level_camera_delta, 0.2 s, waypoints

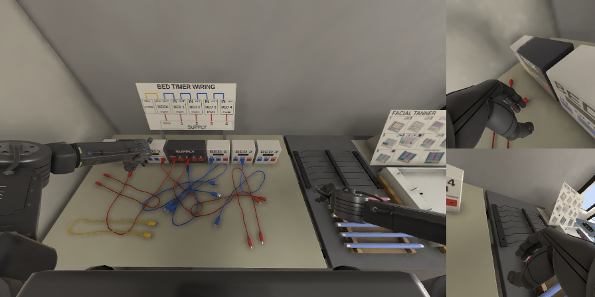R 379 572 228, -10 99 10, 71 0 71, 27, tips 13 19 104, 17 59 105, 3 59 105, -11 59 102, -23 62 91. L -413 618 403, 1 99 14, 100 0 -5, 26, tips 13 -20 104, 17 -59 105, 3 -59 105, -11 -59 102, -23 -61 92. Base. Head 0 50. Camera 705, 0 77 64, 100 0 0

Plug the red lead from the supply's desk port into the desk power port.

R500500500500500500501t500500500i500501500m500500500r500500500l500499500 L433519474500498500499t500500500i500500500m500500500r500499500l500500500 B500500500 E500500
